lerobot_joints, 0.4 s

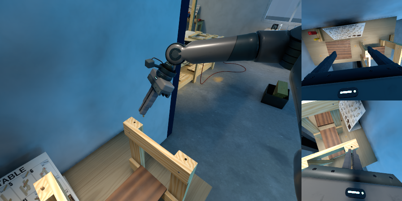R joints 111 46 -112 107 121 -55 139, 585 -136 517, 0 50 -87, 100 1 1, 6. L joints 134 63 -101 107 118 -111 -102, 470 400 724, 0 0 -100, 51 -86 0, 128. Torso joints 905. Base. Head -18 37. Camera 138 -26 923, 75 -24 -61, -31 -95 0
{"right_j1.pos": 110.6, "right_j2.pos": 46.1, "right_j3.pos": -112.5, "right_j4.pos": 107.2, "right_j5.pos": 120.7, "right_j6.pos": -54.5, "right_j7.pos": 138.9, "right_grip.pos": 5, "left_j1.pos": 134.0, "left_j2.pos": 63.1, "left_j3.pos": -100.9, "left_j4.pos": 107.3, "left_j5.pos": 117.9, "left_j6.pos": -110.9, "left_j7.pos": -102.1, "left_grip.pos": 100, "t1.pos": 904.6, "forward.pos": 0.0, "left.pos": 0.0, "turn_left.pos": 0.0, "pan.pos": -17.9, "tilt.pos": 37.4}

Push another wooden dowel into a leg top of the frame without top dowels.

{"right_j1.pos": 109.9, "right_j2.pos": 43.0, "right_j3.pos": -112.6, "right_j4.pos": 107.7, "right_j5.pos": 119.2, "right_j6.pos": -52.0, "right_j7.pos": 142.2, "right_grip.pos": 0, "left_j1.pos": 134.0, "left_j2.pos": 63.1, "left_j3.pos": -100.9, "left_j4.pos": 107.2, "left_j5.pos": 117.9, "left_j6.pos": -110.9, "left_j7.pos": -102.1, "left_grip.pos": 100, "t1.pos": 904.6, "forward.pos": 0.0, "left.pos": 0.1, "turn_left.pos": 0.0, "pan.pos": -17.8, "tilt.pos": 37.5}
